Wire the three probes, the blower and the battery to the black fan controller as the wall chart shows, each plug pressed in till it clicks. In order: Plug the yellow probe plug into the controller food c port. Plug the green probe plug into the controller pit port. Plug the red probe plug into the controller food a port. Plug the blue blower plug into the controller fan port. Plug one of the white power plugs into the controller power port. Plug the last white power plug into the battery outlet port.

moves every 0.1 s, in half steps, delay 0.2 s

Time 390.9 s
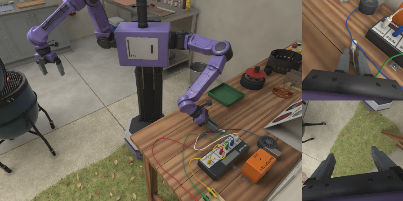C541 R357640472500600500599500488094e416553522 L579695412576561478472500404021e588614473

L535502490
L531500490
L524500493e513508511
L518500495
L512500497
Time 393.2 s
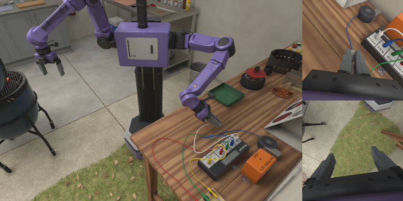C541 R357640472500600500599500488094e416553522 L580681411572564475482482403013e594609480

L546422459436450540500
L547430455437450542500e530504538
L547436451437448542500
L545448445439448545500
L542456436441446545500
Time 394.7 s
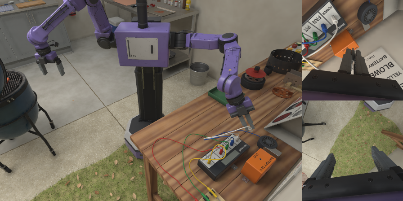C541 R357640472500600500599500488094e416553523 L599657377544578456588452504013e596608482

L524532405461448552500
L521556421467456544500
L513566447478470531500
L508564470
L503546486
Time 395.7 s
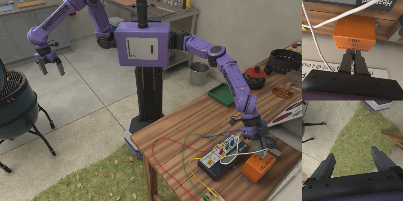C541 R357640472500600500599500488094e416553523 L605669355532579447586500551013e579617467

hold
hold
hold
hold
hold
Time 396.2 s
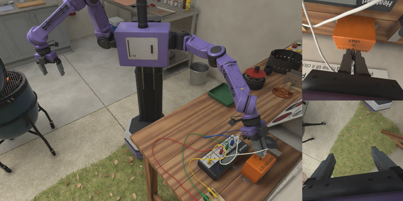C541 R357640472500600500599500488094e416553523 L605669355532579447586500551013e579617467

L498502500
L498506500
L498510500
L500512500
L500514500
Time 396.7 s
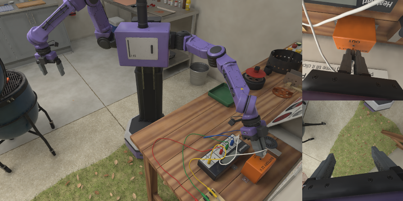C541 R357640472500600500599500488094e416553523 L605670355532579447586500551013e579618467

L500514500
L500514500
L498514500
L498516500
L498518500
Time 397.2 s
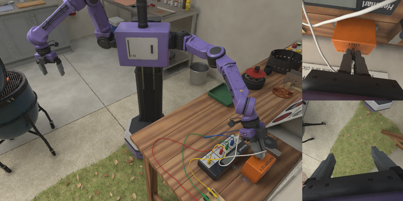C541 R357640472500600500599500488094e416553523 L605672355532579447586500551013e579619467

L498520500
L498524500
L498526500
L500530500
L498524500
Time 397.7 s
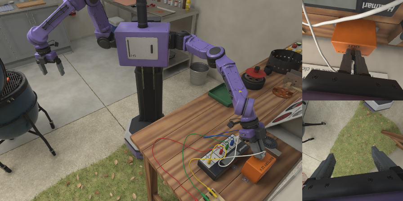C541 R357640472500600500599500488094e416553523 L605673355532578446586500551013e579619467

hold
L498522500
L498516500
L498512500
L498508500
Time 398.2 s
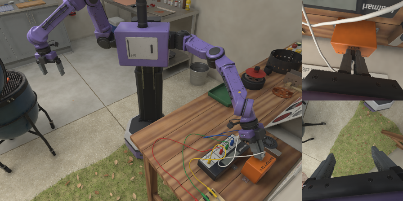C541 R357640473500600500599500488094e416553522 L605674355533577446586500552013e579620467

L498504500
hold
hold
hold
L500500500500500500500
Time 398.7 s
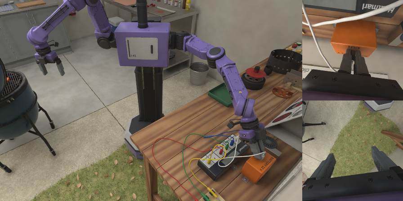C541 R357640472500600500599500488094e416553523 L605674355532578447586500551013e579619467

hold
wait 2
L500500500500500500514
L500500500500500500513
hold
hold
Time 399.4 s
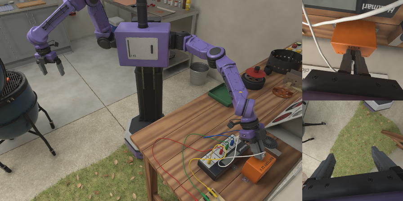C541 R357640472500600500599500488094e416553523 L605674355532578447586500551024e579619467

hold
L496490508
L489478517
L480456531
L471436544500500502500
L463420558
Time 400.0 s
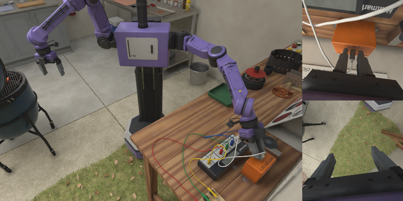C541 R357640472500600500599500488094e416553523 L604672356532578447586500551026e581618468

L456410568
L454408569e557458561
L454412565502500500531
L463426556
L469442544
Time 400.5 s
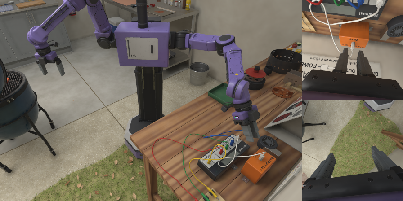C541 R357640472500600500599500488094e416553523 L596656369531578447586500551026e594607480

L480462529
hold
hold
hold
hold
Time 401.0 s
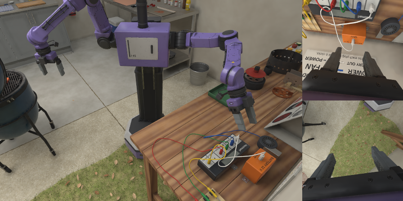C541 R357640472500600500599500488094e416553523 L592648374532579447586500551057e597604484

hold
hold
hold
hold
hold
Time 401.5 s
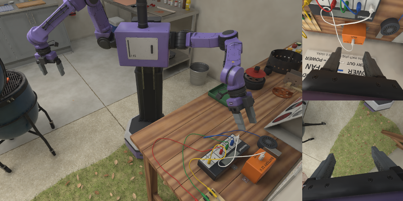C541 R357640472500600500599500488094e416553523 L592648374532579447586500551057e597604484

hold
hold
hold
hold
hold
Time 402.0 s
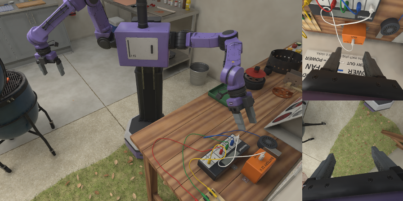C541 R357640472500600500599500488094e416553523 L592648374532579447586500551057e597604484

done
